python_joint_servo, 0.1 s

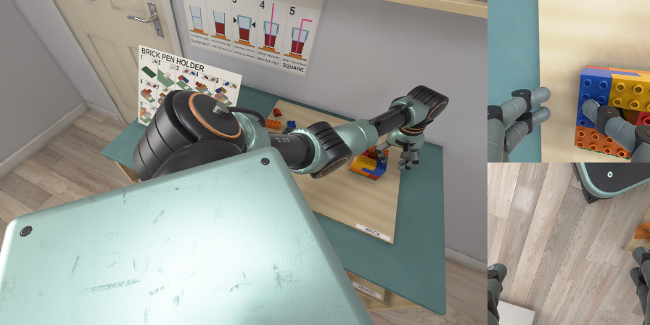R joints -27 18 99 17 -72 -67, 246 -333 653, 0 0 -100, 34 94 0, 126, tips 0 -75 146, 12 74 147, -12 74 147. L joints 49 10 47 15 -89 -51, 670 304 891, 14 -12 -98, -70 69 -19, 33, tips 0 23 143, 12 -27 147, -12 -27 147. Torso joints 748. Base. Head 71 55. Camera 68 65 1499, 19 54 -82, 94 -33 0
right.servo_j([-0.474, 0.322, 1.733, 0.302, -1.253, -1.166])
right.gripper.move(0.126)
right.move_thumb(0.000, -0.075, 0.146)
right.move_index(0.012, 0.074, 0.147)
right.move_middle(-0.012, 0.074, 0.147)
left.servo_j([0.854, 0.176, 0.821, 0.256, -1.562, -0.895])
left.gripper.move(0.033)
left.move_thumb(0.000, 0.023, 0.143)
left.move_index(0.012, -0.027, 0.147)
left.move_middle(-0.012, -0.027, 0.147)
torso.move(0.748)
base.move(0.000, 0.000, 0.000)
head.move(1.235, 0.968)

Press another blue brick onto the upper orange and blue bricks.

right.servo_j([-0.468, 0.320, 1.735, 0.299, -1.264, -1.165])
left.servo_j([0.852, 0.175, 0.761, 0.276, -1.502, -0.913])
left.gripper.move(0.044)
left.move_thumb(0.000, 0.034, 0.148)
torso.move(0.747)
